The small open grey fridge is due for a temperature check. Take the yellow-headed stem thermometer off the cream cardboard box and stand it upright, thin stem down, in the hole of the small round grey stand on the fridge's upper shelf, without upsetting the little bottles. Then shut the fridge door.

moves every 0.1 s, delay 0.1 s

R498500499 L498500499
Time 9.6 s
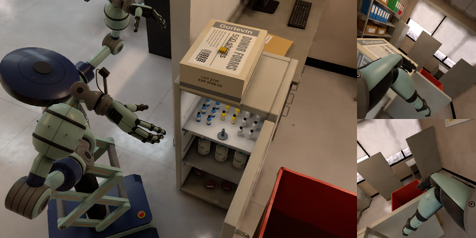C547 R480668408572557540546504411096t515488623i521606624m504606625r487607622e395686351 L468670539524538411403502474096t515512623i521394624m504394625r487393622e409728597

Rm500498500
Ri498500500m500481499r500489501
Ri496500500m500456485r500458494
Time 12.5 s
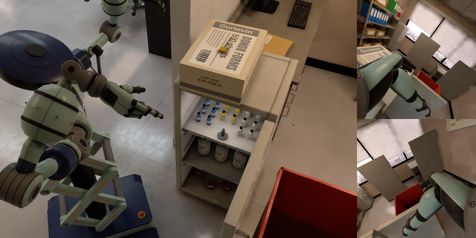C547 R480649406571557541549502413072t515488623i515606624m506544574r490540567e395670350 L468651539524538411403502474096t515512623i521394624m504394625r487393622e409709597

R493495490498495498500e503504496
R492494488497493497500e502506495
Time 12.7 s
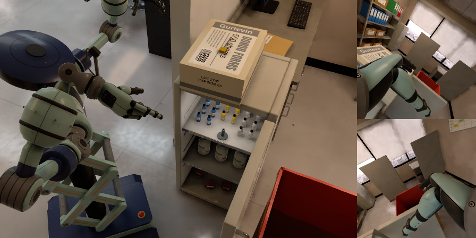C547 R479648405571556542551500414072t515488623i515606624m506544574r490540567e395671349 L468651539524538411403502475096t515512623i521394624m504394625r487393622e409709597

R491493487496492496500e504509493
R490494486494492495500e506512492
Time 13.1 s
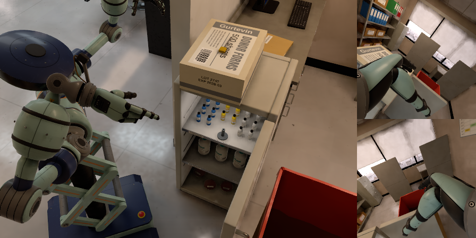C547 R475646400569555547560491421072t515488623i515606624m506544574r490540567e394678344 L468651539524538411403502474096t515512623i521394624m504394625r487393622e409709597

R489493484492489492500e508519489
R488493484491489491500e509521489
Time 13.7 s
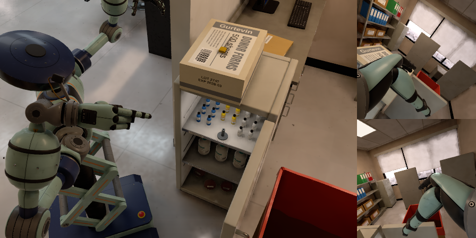C547 R469642390567552552573463443072t515488623i515606624m506544574r490540567e397695336 L468651539524538411403502475096t515512623i521394624m504394625r487393622e409709597

R488493488485489484500e522524494
R488492490484490482500e525523496
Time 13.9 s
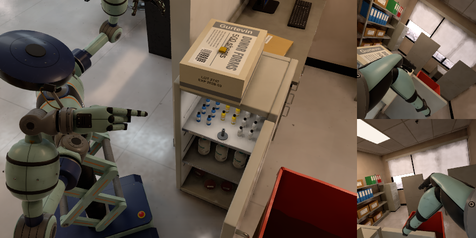C547 R466640387569550553572446457072t515488623i515606624m506544574r490540567e403704333 L468651539524538411403502475096t515512623i521394624m504394625r487393622e409709597

R489491493483490481500e529522498
R492490496483491480500e532520500
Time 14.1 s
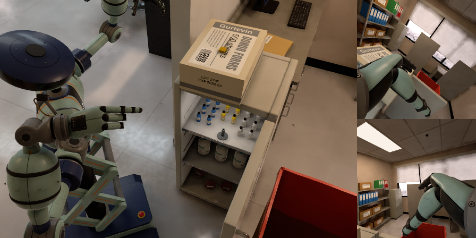C547 R465639386571547552568435467072t515488623i515606624m506544574r490540567e405707333 L468651539524538411403502474096t515512623i521394624m504394625r487393622e409709597

R497490499484492480500e536516503
R505490507485492481500e542513506
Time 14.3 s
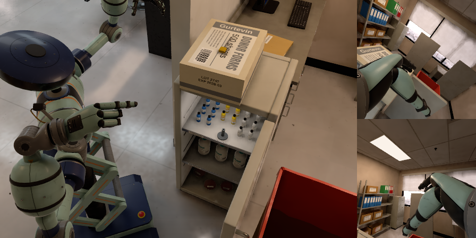C547 R464636385575542551556419483072t515488623i515606624m506544574r490540567e414713333 L468651539524538411403502475096t515512623i521394624m504394625r487393622e409709597

R519492519490491485500e547509511
R533497531496491492500e548507514
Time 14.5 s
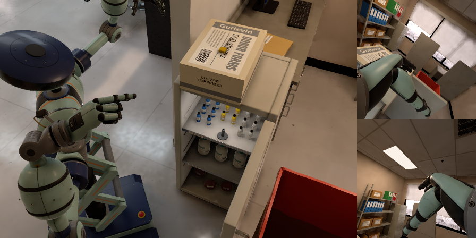C547 R466635387577538552549413492072t515488623i515606624m506544574r490540567e418714334 L468651539524538411403502474096t515512623i521394624m504394625r487393622e409709597

R543505540501491500500e546504517
R546511546505491505500e541501517
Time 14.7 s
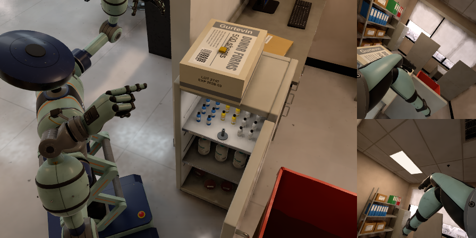C547 R477635397573536558547412497072t515488623i515606624m506544574r490540567e431715337 L468651539524538411403502474096t515512623i521394624m504394625r487393622e409709597

R544516551507491508500e537501518
R541522553507491511500e535501518
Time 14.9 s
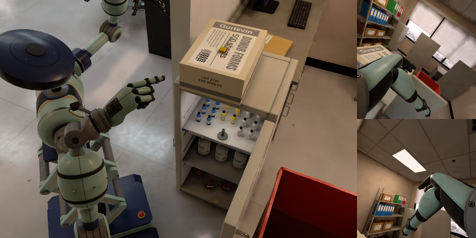C547 R484637405569537562550414496072t515488623i515606624m506544574r490540567e435715339 L468651539524538411403502474096t515512623i521394624m504394625r487393622e409709597

R537525555506491512500e535499520
R533527556506491511500e533498521
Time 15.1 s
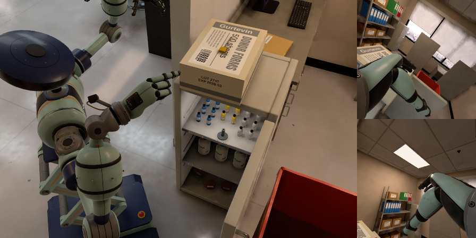C547 R493642417561540569558419496072t515488623i515606624m506544574r490540567e441715342 L468651539524538411403502474096t515512623i521394624m504394625r487393622e409710597

R528529556505492511500e530499520
R523531556504492511500e528498520
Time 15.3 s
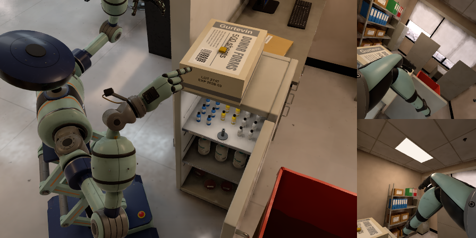C547 R500649429553542574565424497072t515488623i515606624m506544574r490540567e446715345 L468651539524538411403502475096t515512623i521394624m504394625r487393622e409709597

R517531554503492510500e527498521
R513532552503492510500e525499520
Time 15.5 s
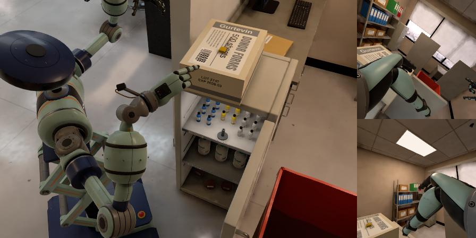C547 R505657445543544579572431499072t515488623i515606624m506544574r490540567e453713350 L468651539524538411403502474096t515512623i521394624m504394625r487393622e409709597

R509533549502493509500e524499521
R506533547501493509500e523499521
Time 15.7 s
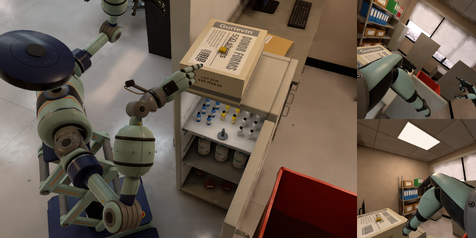C547 R507663453537545581576435502072t515488623i515606624m506544574r490540567e455713352 L468651539524538411403502474096t515512623i521394624m504394625r487393622e409709597

R502532544501494509500e521498520
R499531540500494508500e520500520
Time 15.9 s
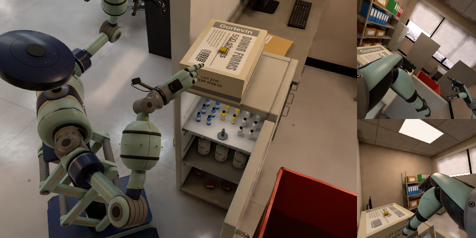C547 R508670463530547583580440505072t515488623i515606624m506544574r490540567e459712355 L468651539524538411403502474096t515512623i521394624m504394625r487393622e409709597

R497529536500494507500e518500519
R496529532500495507500e516500518
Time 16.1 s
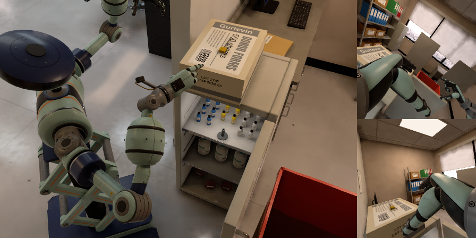C547 R508677472524549584583445509072t515488623i515606624m506544574r490540567e462712358 L468651539524538411403502474096t515512623i521394624m504394625r487393622e409709597

R495526528500496506500e514498517
R494523524499496505500e513499516
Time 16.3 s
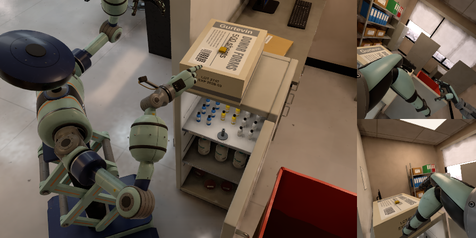C547 R507684480517550585586450512072t515488623i515606624m506544574r490540567e465711362 L468651539524538411403502474096t515512623i521394624m504394625r487393622e409709597

R494520520499496505500e511499514
R494517517500497504500e510501512
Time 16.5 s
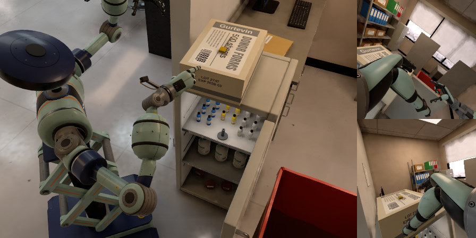C547 R506688483514551585587452515072t515488623i515606624m506544574r490540567e466711363 L468651539524538411403502474096t515512623i521394624m504394625r487393622e409709597

R495514513500498503500e509501511
R495511510499498503500
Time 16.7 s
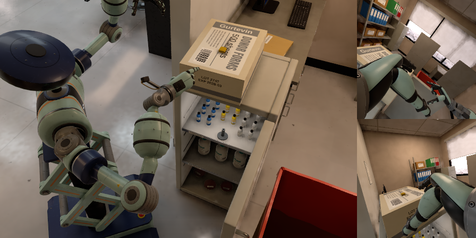C547 R505692487511551585588455516072t515488623i515606624m506544574r490540567e467710365 L468651539524538411403502474096t515512623i521394624m504394625r487393622e409709597

R496507507
R497505504500499501500
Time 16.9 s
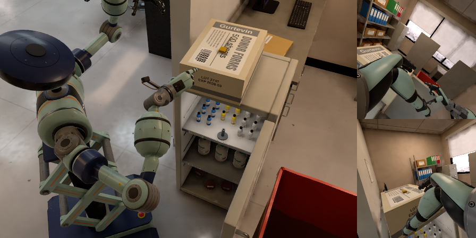C547 R504694489508552585588457518072t515488623i515606624m506544574r490540567e468710366 L468651539524538411403502475096t515512623i521394624m504394625r487393622e409709597

hold
hold
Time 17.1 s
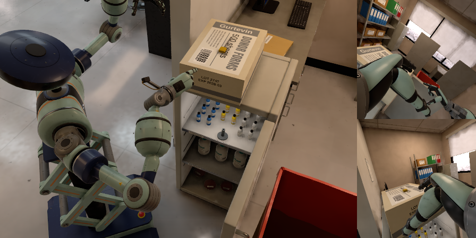C547 R504695490508552585588457518072t515488623i515606624m506544574r490540567e468711367 L468651539524538411403502474096t515512623i521394624m504394625r487393622e409709597

hold
hold
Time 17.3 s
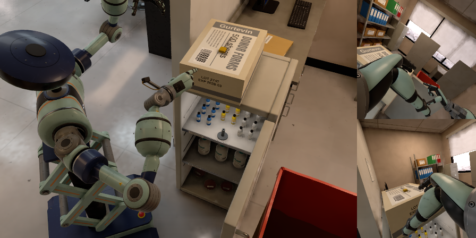C547 R504695490508552585588457518072t515488623i515606624m506544574r490540567e468711367 L468651539524538411403502474096t515512623i521394624m504394625r487393622e409709597

hold
R497498499
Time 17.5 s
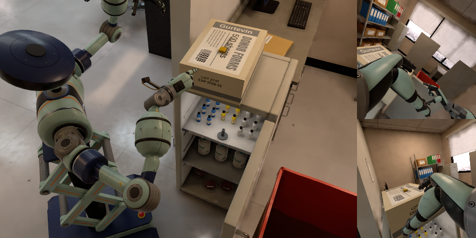C547 R504695490508552585588457518072t515488623i515606624m506544574r490540567e468711367 L468651539524538411403502474096t515512623i521394624m504394625r487393622e409709597

hold
R497498499
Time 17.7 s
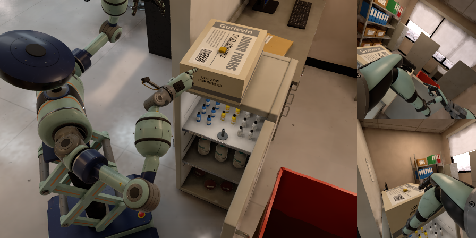C547 R504695489508552585588457518072t515488623i515606624m506544574r490540567e468710367 L468651539524538411403502474096t515512623i521394624m504394625r487393622e409709597

hold
hold
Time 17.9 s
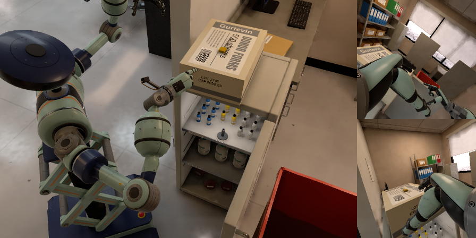C547 R504695489508552585588457518072t515488623i515606624m506544574r490540567e468710367 L468651539524538411403502474096t515512623i521394624m504394625r487393622e409709597

R504497508499504502500t500501500i500499500
R511495517499507505500t500504501i500496501
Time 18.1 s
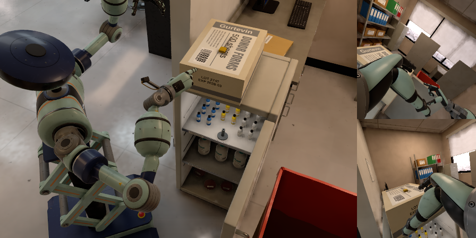C547 R504694490508552585589457518072t515488623i515605624m506544574r490540567e468710367 L468651539524538411403502474096t515512623i521394624m504394625r487393622e409709597

R516494526498510507500t500505501i500496501e522487540
R521493530498513509500t500507502i500492502r500500499e522483547
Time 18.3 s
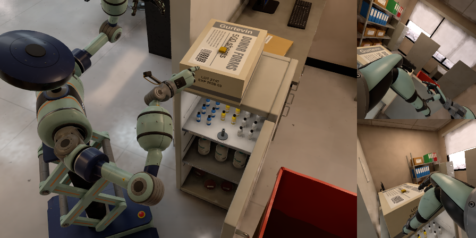C547 R507693494511553584591462513068t515490624i515603624m506544574r490540567e471709371 L468651539524538411403502474096t515512623i521394624m504394625r487393622e409709597

R522492533498514509500t500512503i500487503m500500498r500501498e521483553
R522492533497515509500t500503500i500496500m500499500r500501500e518483556
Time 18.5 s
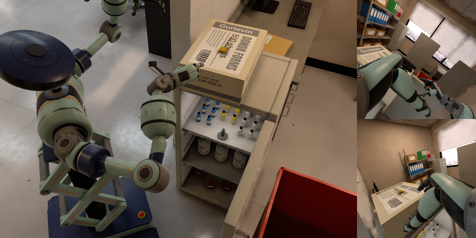C547 R513692501515556582595468504061t515495625i515598626m506544574r490540566e475704380 L468651539524538411403502474096t515512623i521394624m504394625r487393622e409709597

R523492534497515509500t500501500i500499500m500500501e514482559
R524490534498515510500t500508501i500492501m500500498r500500499e509482560
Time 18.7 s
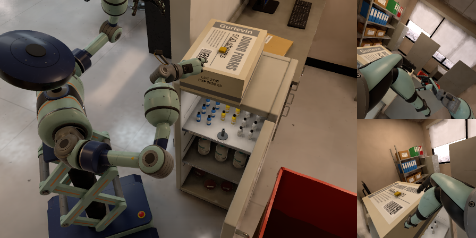C547 R518691508519559578597475495054t515499626i515593626m506543574r490541566e478700391 L468651539524538411403502474096t515512623i521394624m504394625r487393622e409709597

R524492534498515510500t500498499i500501499m500501500r500499500e505484561
R523492534498515509500t500499499i500501499m500500501
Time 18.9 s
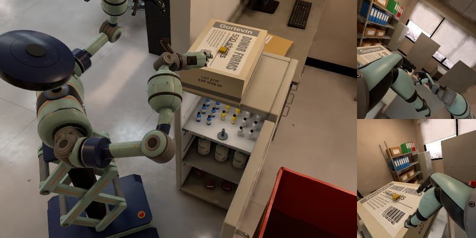C547 R523689515523562575597482485050t515502626i515589627m506544573r490541565e480695402 L468651539524538411403502474096t515512623i521394624m504394625r487393622e409709597

R523492535498515509500i500503498
R524495535497514509500t500502499i500497499
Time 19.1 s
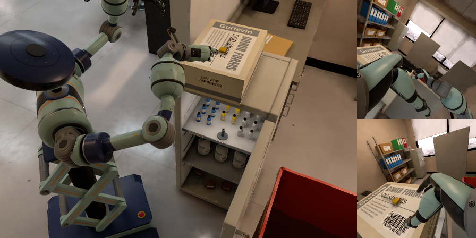C547 R530687524527566571596491472054t515499625i515592626m506544574r490540566e479690421 L468651539524538411403502474096t515512623i521394624m504394625r487393622e409709597

R523501536498513508500
R522508536499511506500t500504499i500497500
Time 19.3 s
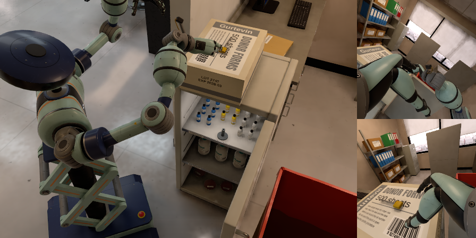C547 R534687530528568567594495466052t515500625i515590625m506544575r490540566e478688427 L468651539524538411403502474096t515512623i521394624m504394625r487393622e409709597

R518515532499508504500t500503500i500496500
R514520526499504502500t500503500i500499500
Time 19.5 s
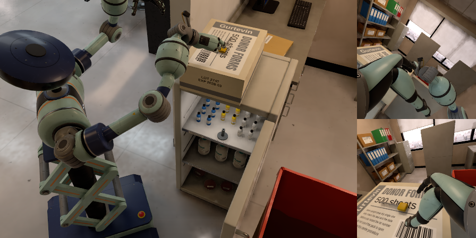C547 R539689538530570565591499459048t515503624i515589625m506544575r490540566e475688440 L468651539524538411403502474096t515512623i521394624m504394625r487393622e409709597

R510519519500502501500
R506516513
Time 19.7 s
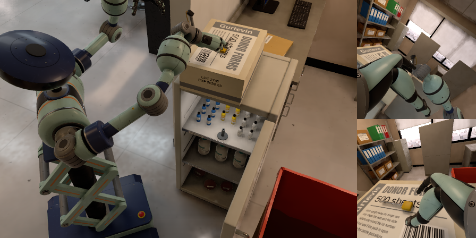C547 R542694543530571563590500457046t515504624i515587625m506544575r490540566e473689450 L468651539524538411403502474096t515512623i521394624m504394625r487393622e409709597

R502510507
hold
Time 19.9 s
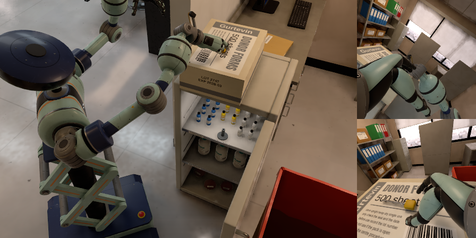C547 R544697546530571563590501457046t515505624i515588625m506544575r490540566e471691454 L468651539524538411403502474096t515512623i521394624m504394625r487393622e409709597

hold
hold
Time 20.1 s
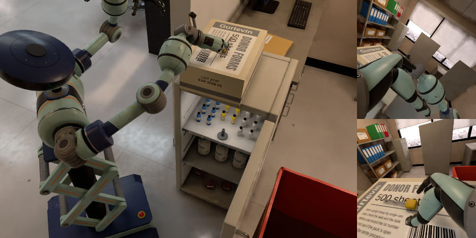C547 R544697546530571563590500457046t515505624i515588625m506544575r490540566e471692455 L468651539524538411403502474096t515512623i521394624m504394625r487393622e409709597

R497500498
hold
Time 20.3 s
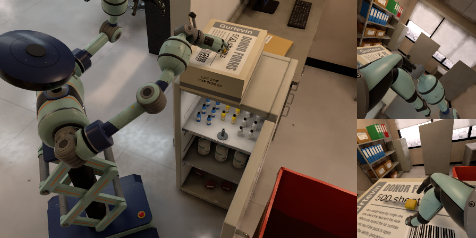C547 R544697546530571564590500457046t515505624i515588625m506544575r490540566e471692455 L468651539524538411403502474096t515512623i521394624m504394625r487393622e409709597

hold
R498500499
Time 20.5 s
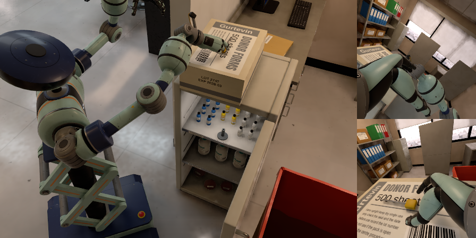C547 R544697546530571564590500457046t515505624i515588625m506544575r490540566e471692455 L468651539524538411403502474096t515512623i521394624m504394625r487393622e409709597

hold
R497500498
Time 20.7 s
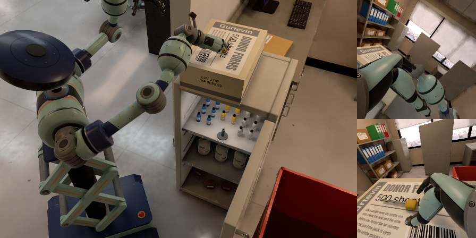C547 R544697546530571563590500457046t515505624i515588625m506544575r490540566e471692455 L468651539524538411403502474096t515512623i521394624m504394625r487393622e409709597

hold
Rt500502500i500497500
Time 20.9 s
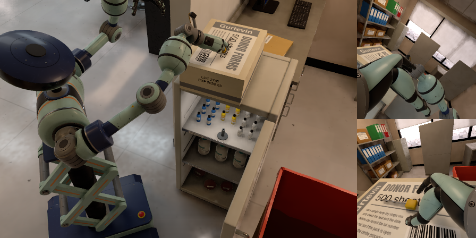C547 R544697546530571564590500457046t515505624i515588625m506544575r490540566e471692455 L468651539524538411403502474096t515512623i521394624m504394625r487393622e409709597

R501504500t500505500i500494500
R507509502500500499500t500505500i500494500
